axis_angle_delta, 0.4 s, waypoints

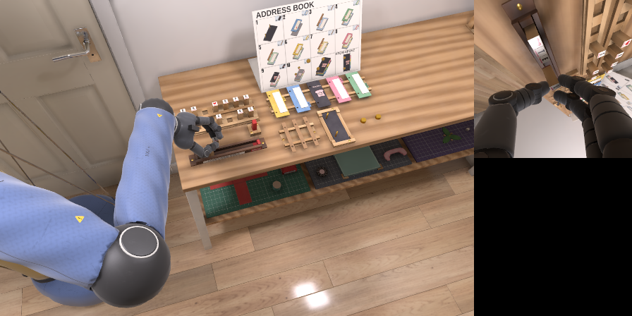R 719 -46 106, 64 10 -76, 26 90 34, 8, tips 0 -16 175, 15 17 178, -15 12 176. Base. Camera 667 -684 1067, 10 50 -86, 98 -22 -2

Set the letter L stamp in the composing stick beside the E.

position: 0.1 0.0 -2.4; rotation: 0.92 -0.30 -0.27 3.1; gripper: 0.0; thumb: 0.0 0.4 -0.2; index: 0.0 -0.7 -0.2; middle: 0.0 0.1 0.0
base: 0.0 0.0 0.0
